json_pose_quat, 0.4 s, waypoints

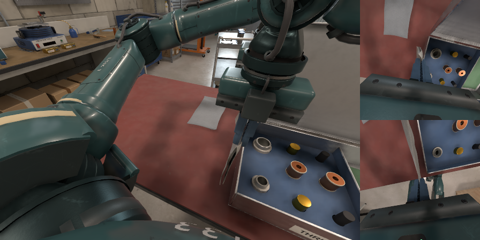R 310 103 214, 1 0 -100, 32 -95 0, 2. L 489 161 214, 11 5 -99, 31 -95 -2, 2. Base. Head 43 40. Camera 91 58 418, 56 52 -64, 68 -73 0
{"right": {"position": [0.310, 0.103, 0.214], "rotation": [0.001, -0.987, -0.160, -0.004], "gripper": 0.002}, "left": {"position": [0.489, 0.161, 0.214], "rotation": [0.017, -0.986, -0.155, -0.059], "gripper": 0.002}, "base": [0.000, 0.000, 0.000], "head": [0.751, 0.699]}

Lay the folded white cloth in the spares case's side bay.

{"right": {"position": [0.310, 0.104, 0.214], "gripper": 0.004}, "left": {"position": [0.490, 0.161, 0.213], "gripper": 0.003}, "base": [0.029, -0.071, 0.002], "head": [0.750, 0.699]}
